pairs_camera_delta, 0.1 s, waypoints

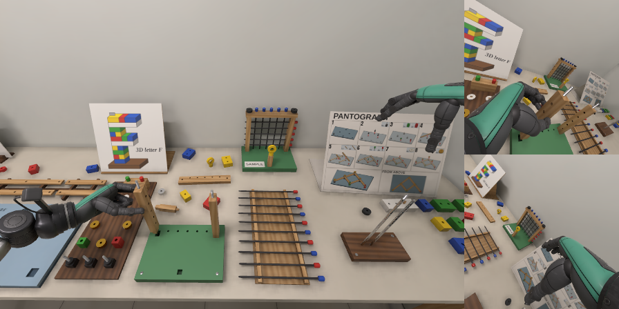R 397 -55 449, -7 68 73, -44 -68 59, 96, tips 15 -12 123, 21 106 124, 4 106 125, -13 107 122, -28 104 102. L -235 128 507, 93 29 24, 1 63 -77, 22, tips 15 -27 124, 24 -64 125, 6 -64 125, -10 -43 56, -22 -42 51. Base. Head 0 35. Camera 1354, 0 -77 -64

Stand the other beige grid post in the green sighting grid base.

R: position x=+0 y=+0 z=+0 rotation rx=-0.2 ry=+0.1 rz=+0.3 | L: position x=-1 y=+2 z=+3 rotation rx=+0.0 ry=-0.1 rz=+0.2 grip=-14 thumb thumb_x=+1 thumb_y=-8 thumb_z=-2 index index_x=+0 index_y=+4 index_z=-1 middle middle_x=+0 middle_y=+4 middle_z=-1 ring ring_x=+0 ring_y=+0 ring_z=+0 little little_x=+0 little_y=+0 little_z=+0 | base forward=+0 left=+0 turn_left=+0.0 | head pan=-0.9 tilt=+0.3
